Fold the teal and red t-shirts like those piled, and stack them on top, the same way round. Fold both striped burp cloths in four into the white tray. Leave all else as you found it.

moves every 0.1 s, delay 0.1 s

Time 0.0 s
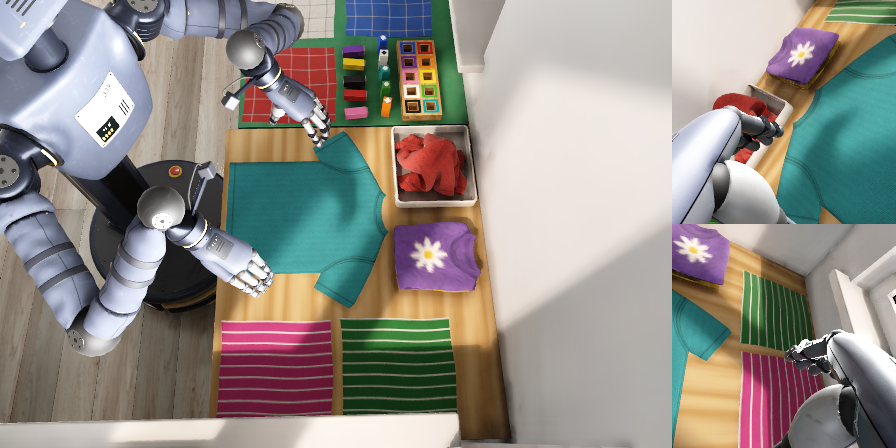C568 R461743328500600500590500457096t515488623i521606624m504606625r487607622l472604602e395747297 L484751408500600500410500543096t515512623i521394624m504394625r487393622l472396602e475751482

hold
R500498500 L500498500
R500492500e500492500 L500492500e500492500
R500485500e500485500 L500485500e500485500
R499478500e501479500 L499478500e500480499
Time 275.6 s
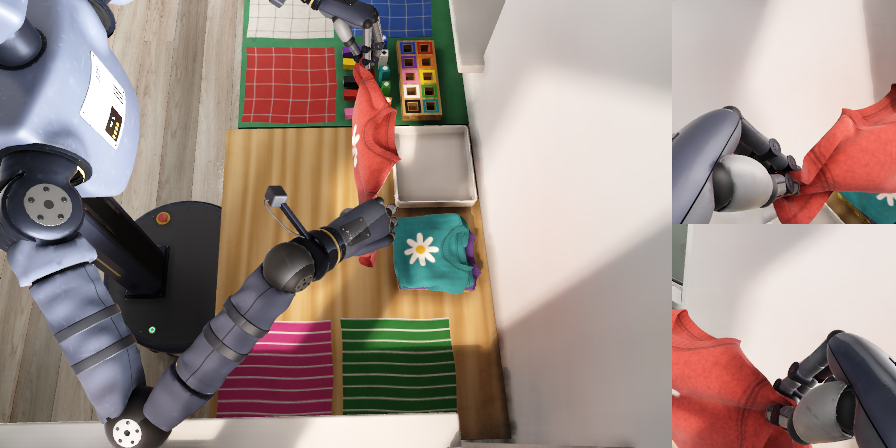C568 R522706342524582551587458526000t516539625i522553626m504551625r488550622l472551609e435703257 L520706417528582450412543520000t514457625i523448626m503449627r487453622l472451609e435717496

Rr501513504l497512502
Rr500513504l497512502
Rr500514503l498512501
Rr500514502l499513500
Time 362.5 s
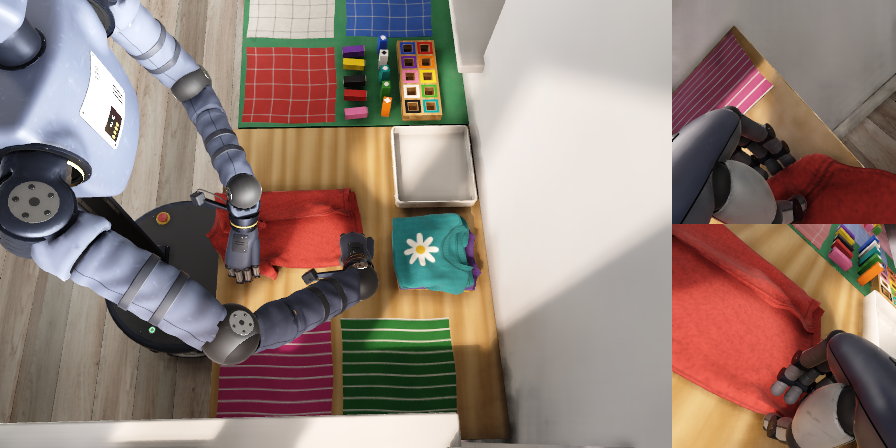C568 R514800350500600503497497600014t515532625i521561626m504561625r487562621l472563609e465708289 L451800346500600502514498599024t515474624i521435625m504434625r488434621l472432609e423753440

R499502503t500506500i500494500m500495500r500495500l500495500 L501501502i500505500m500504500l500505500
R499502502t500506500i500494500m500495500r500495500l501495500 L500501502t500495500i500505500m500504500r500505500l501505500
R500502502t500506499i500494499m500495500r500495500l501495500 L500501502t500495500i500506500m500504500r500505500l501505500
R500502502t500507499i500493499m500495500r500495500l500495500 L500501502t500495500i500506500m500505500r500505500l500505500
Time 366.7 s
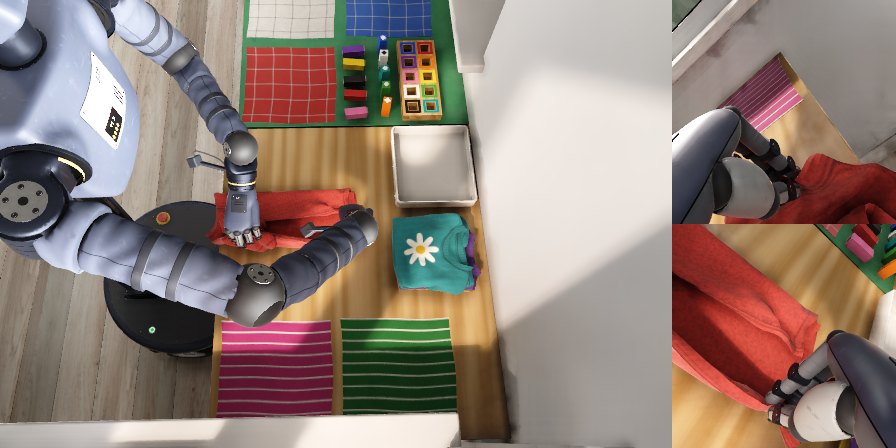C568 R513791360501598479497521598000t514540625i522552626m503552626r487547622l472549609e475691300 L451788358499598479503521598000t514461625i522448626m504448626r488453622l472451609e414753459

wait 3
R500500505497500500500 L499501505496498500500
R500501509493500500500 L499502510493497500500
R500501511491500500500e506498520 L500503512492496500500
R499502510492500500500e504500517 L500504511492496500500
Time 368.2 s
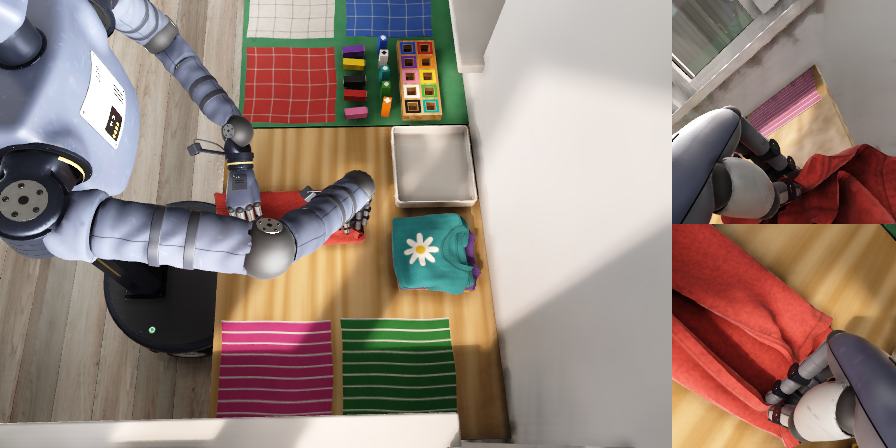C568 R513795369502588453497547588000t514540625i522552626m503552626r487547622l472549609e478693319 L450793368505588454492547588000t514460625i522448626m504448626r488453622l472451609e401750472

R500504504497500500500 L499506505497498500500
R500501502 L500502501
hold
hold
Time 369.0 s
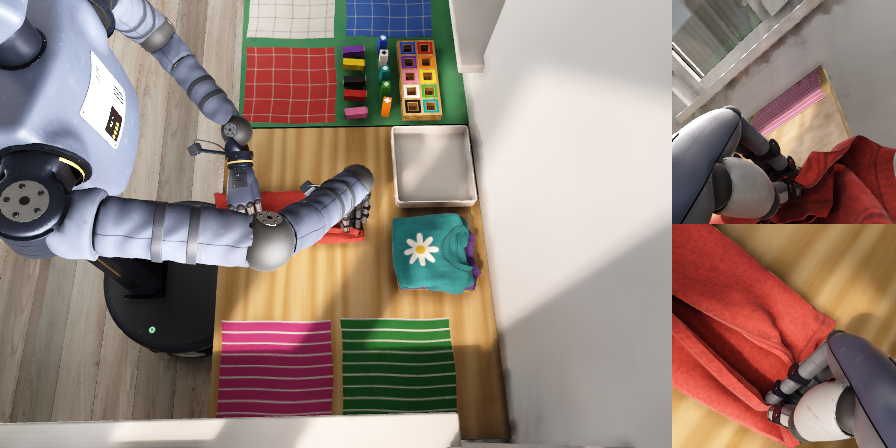C568 R513796370502587451497549587000t514540625i522552626m503552626r487547622l472549609e478695323 L450795369506587451490550586000t514460625i522448626m504448626r488453622l472451609e398749473

R500499499509500501500t501488499i499513500m500516499r499518501l499521501 L500498499508500501500t501510499i499486500m500486500r499476502l499480501
R500499499509500501500t501479500i500519499m500513499r500519501l500521500 L500498499508500501500t501519500i499481500m501482500r500481500l500479500
R500499501509500500500t501476501i498518499m500514500r501513500 L500498500508500501500t501522501i499481499m500484500r501489499
R499499501509500500500t500488500i499510499r501509499l502507499 L500498501508500501500t500512500i499490499m500492500r501493499l501493499
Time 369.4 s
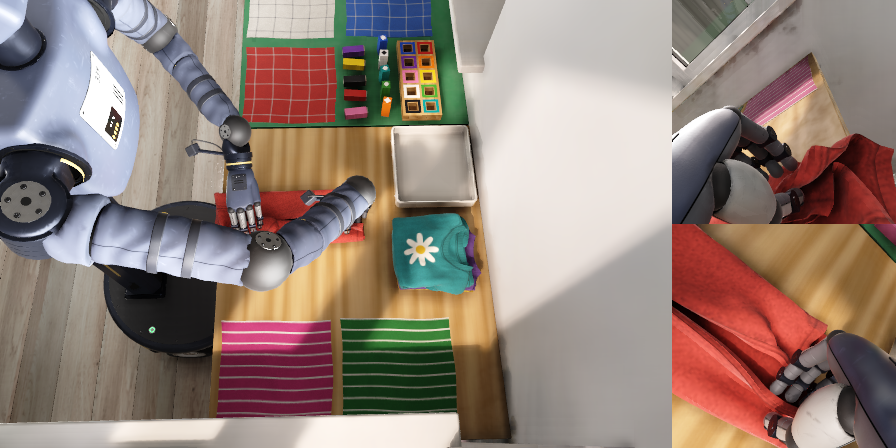C568 R513796371501593463497537593024t515527624i522567626m504566625r487565622l471570610e477697315 L450794369504592461489539591025t515472624i521433626m504432625r487433622l471430610e400749473

R499499500510500500500t500498500i499503500r500506499 L500498500508500500500t500503500i500497499m500498500r500495500l501497499
R500499500509500500500 L500498499508500500500
R500500500506500500500 L500499499505500501500
R501500500502500500500
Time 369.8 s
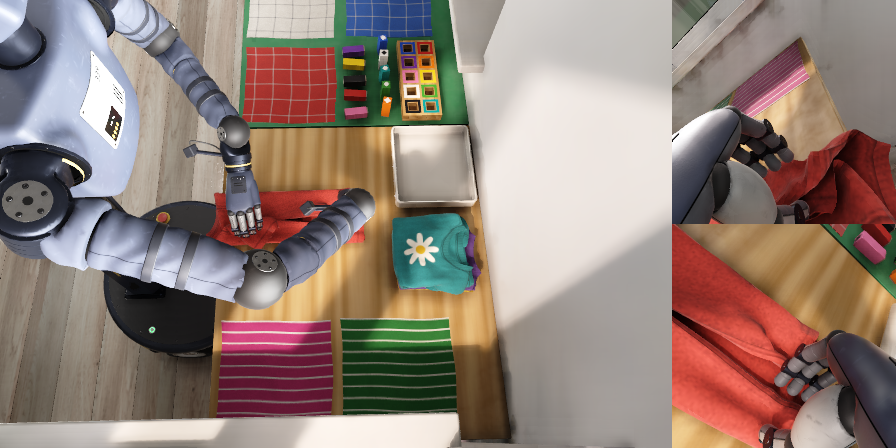C568 R513796371501597475497525597036t515521624i521573625m504572625r487573621l473575609e475700309 L450794370504596472489528595037t515479624i521427625m504428625r488428622l472426609e401750470

hold
hold
hold
hold
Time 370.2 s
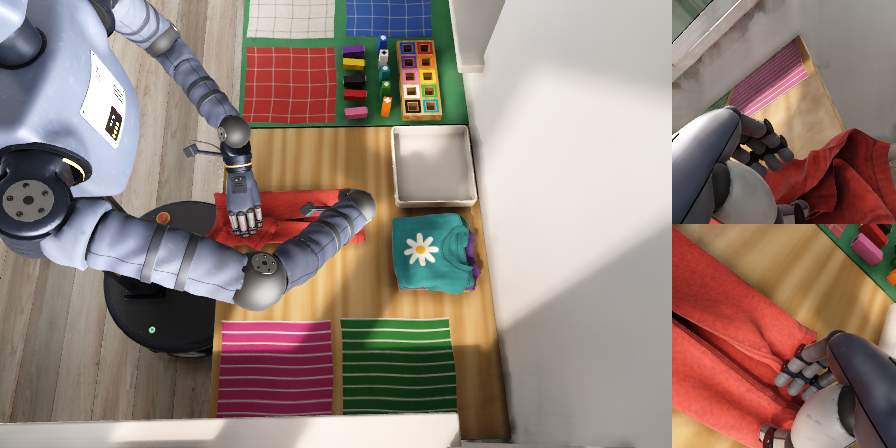C568 R513796372501597476497524597036t515521624i521573625m504572625r487573621l473575609e475701308 L450794370503596472489528595037t515479624i521427625m504428625r488428622l472426609e402750470

R500496499503503501500t500505500i500495500m500496500r500495500l500496500 L502499496506500500500
R501491499505505501500 L505498494511500501500
R501490498506507501500t500502500i500499500m500501500r500495500l500495500 L506497493512500501500
R501491499507507501500t500506499i500498500m500499500r500495500l500495500 L506499494512500501500
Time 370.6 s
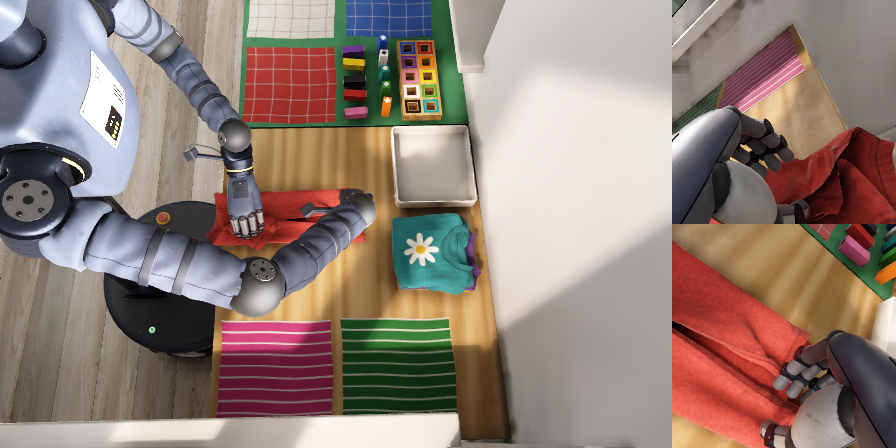C568 R513793371499598480501520598028t515525624i521568625m504569625r487568621l473571609e474700305 L451793369502598482488518598037t515479624i521427625m504428625r488428622l472426609e404752467

R502493499506508501500t500501500i500499500m500498500r500500501l500499500 L505499495512500501500
R502495500505508501500t500504499i500497499m500498500r500502500l500501500 L504499496511500501500
R501497500505509501500t499498500i500499500m500499500r500502500 L504500497510500501500
R501499499505510501500 L503502498511500501500
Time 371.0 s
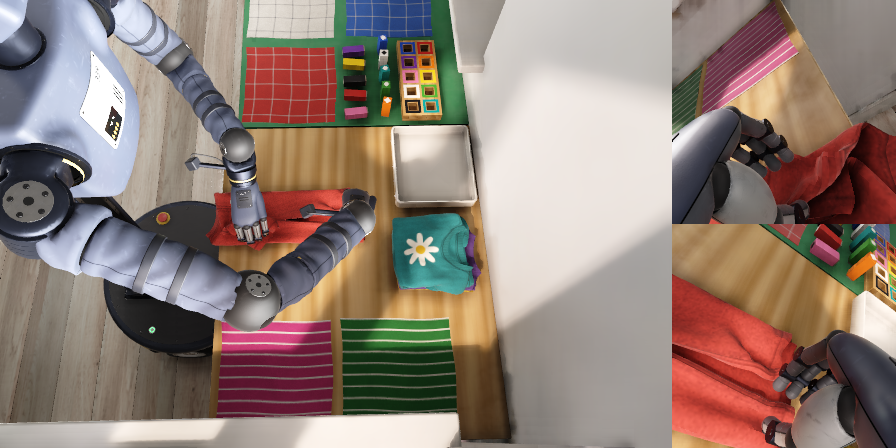C568 R514791371496599489513511599023t516529624i521567625m504568625r487568622l473569609e473700300 L453793367500600499488501599037t515479624i521427625m504428625r488427622l472426609e410753459

R502500498504511501500 L503503498510500501500
R502500498504511501500 L503503498508500501500
R502500498504511501500 L502502500505500501500
R502500498504512501500 L501501502503500500500
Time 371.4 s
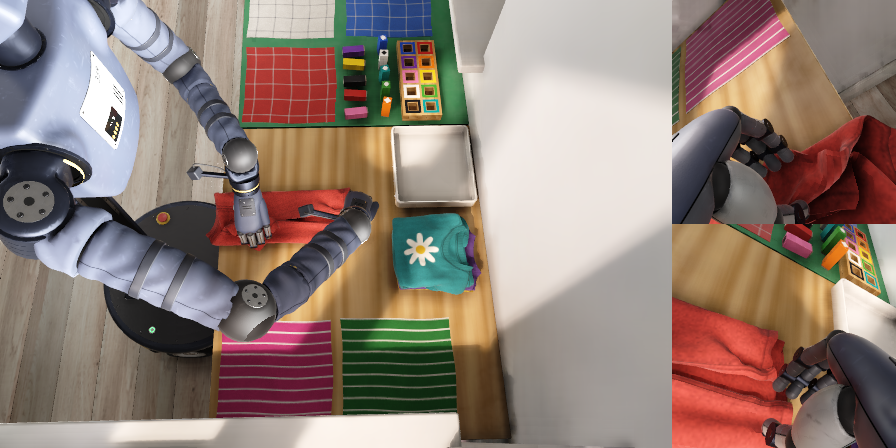C568 R515791371493600497529505596026t515526624i521567625m504568625r487568622l473570609e471701297 L455794367498599512488488599037t515479624i521427625m504428625r488427622l472426609e415753453

R502500498504513501500 L501501503
R503500497504513501500 L501500504
R503500497504514500500e502490496 L501500506
R503500496503515500500 L501500507
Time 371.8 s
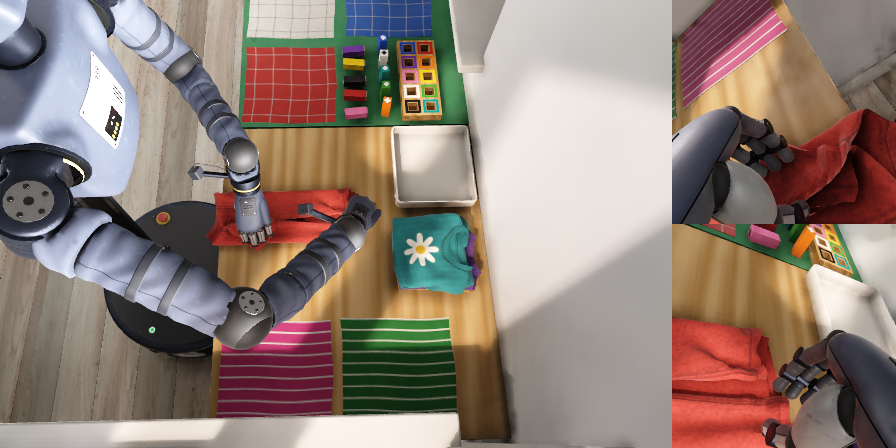C568 R516791370491600504547500589026t515526624i521567625m504568625r487568622l473570609e470700293 L455795369499599514488486598037t515479624i521427625m504428625r488427622l472426609e416753453

R503500496503515500500 L500500508
R503500497503514500500e504487502 L500500507
R502500497503513501500 L500500507
R501501497503513501500 L501500506
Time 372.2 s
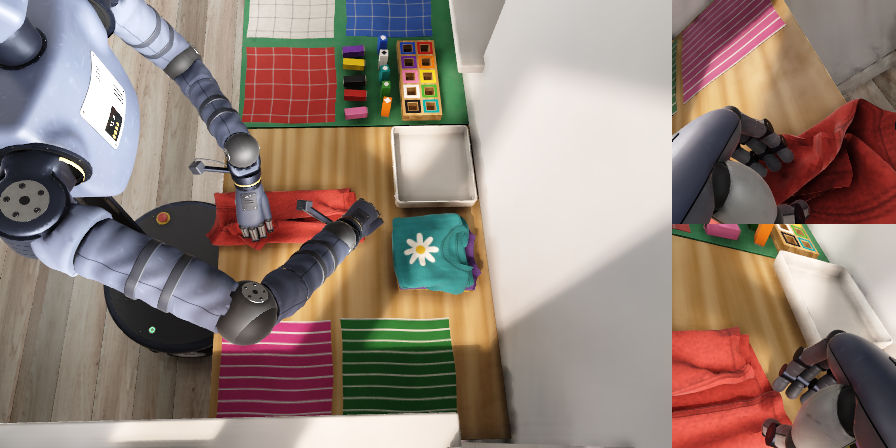C568 R517791369493599511564496577026t515526624i521567625m504568625r487568622l473570609e472693294 L455795372499599514488486598037t515479624i521427625m504428625r488427622l472426609e415753456

R502501497503514501500 L501500506
R504501495503516500500 L501499506499499500500
R505500495503518500500 L502497506499498500500
R504500495503518500500 L503495506498497500500
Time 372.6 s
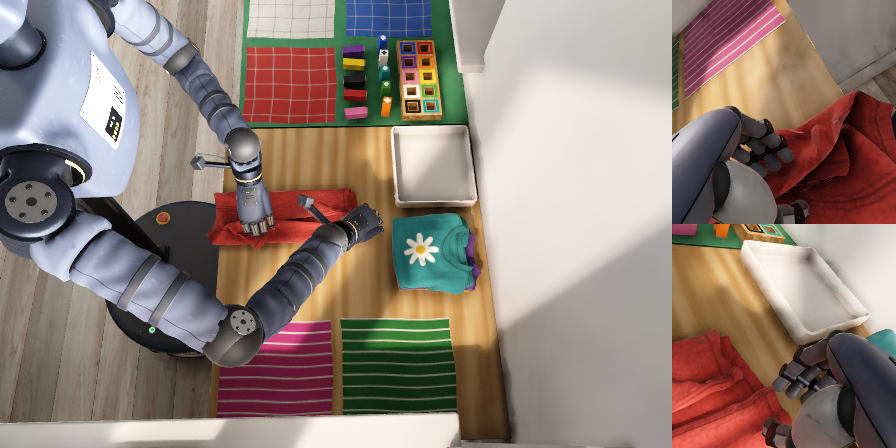C568 R518791368495598517579494561026t515526624i521567625m504568625r487568622l473570609e466702287 L456795374499599513487487598037t515479624i521427625m504428625r488427622l472426609e414752458

R504500495503518500500 L503492506497496500500
R504501495502518500500 L503490506496495499500
R503501496502516500500 L504490505496495499500
R502500497501509500500 L502494503
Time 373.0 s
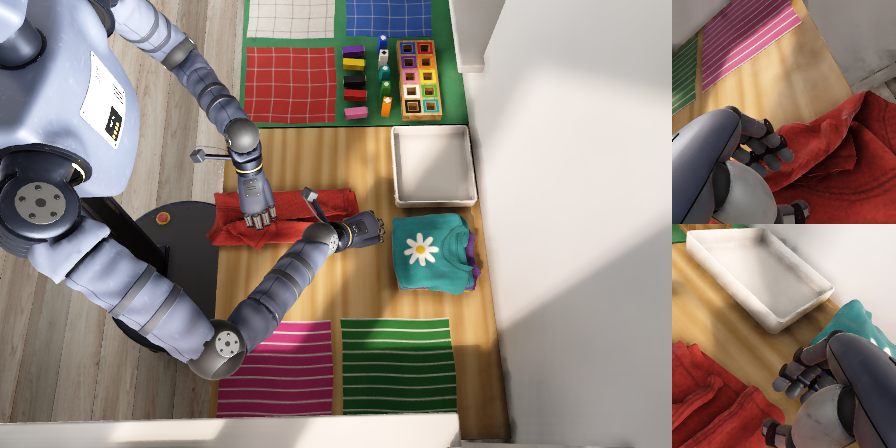C568 R520791366499598521593493537026t515526624i521567625m504568625r487568622l473570609e458714284 L457791377499600508481492598037t515479624i521427625m504428625r488427622l472426609e413752461

hold
R500500500 L500500500
hold
hold
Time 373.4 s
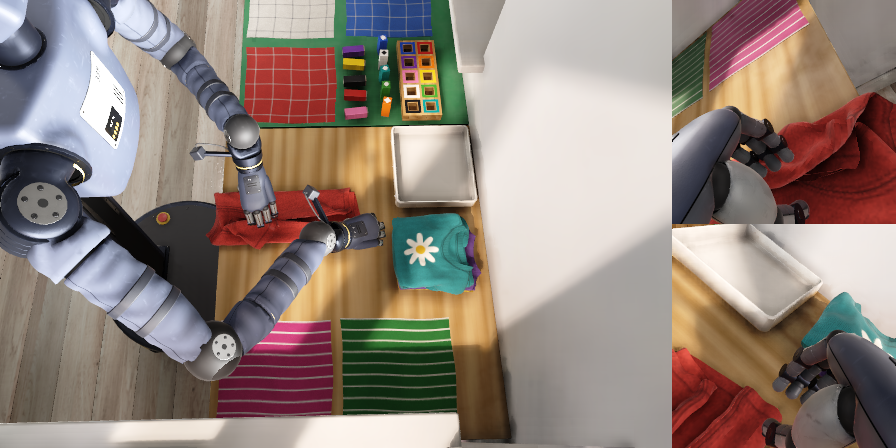C568 R521791365500598522594493532026t515526624i521567625m504568625r487568622l473570609e456716284 L458790377499600507479493598037t515479624i521427625m504428625r488427622l472426609e412752462

hold
L501499502500499500500t500498500m500501500r500501500l500501500
L507497513499496501500t500497500r500503500l500502500
L514495526497492501500t500491499i500503500m500502500l500502500
L518495532497490501500t500498500i500499500m500501500
